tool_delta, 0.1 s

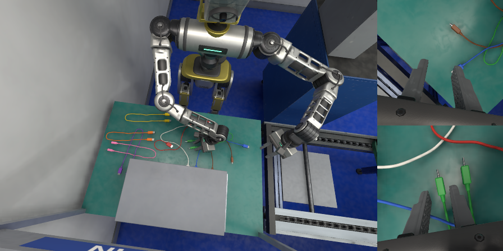R 79 933 229, -48 88 -8, -19 -1 98, 27. L 385 780 169, -31 94 -15, -45 0 89, 34. Base. Camera 971, 4 94 35, 100 -4 0

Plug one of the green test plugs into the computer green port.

R501500515498498499500 L500500500
